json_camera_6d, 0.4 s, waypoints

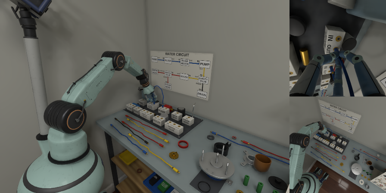R 71 32 1262, 39 79 48, 82 -53 21, 3, tips 0 -5 146, 7 8 149, -10 8 149. Base. Camera 590, -5 -93 -38
{"arm": {"position": [0.071, 0.032, 1.262], "rotation": [-0.418, -0.308, 0.855, 0.820, -0.533, 0.208], "gripper": 0.003, "thumb": [0.000, -0.005, 0.146], "index": [0.007, 0.008, 0.149], "middle": [-0.010, 0.008, 0.149]}, "base": [0.000, 0.000, 0.000]}

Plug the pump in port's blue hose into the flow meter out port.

{"arm": {"position": [0.073, 0.029, 1.262], "rotation": [-0.416, -0.302, 0.858, 0.824, -0.524, 0.216], "gripper": 0.000, "thumb": [0.000, -0.010, 0.145], "index": [0.005, 0.004, 0.144], "middle": [-0.006, 0.004, 0.144]}, "base": [0.000, 0.000, 0.000]}
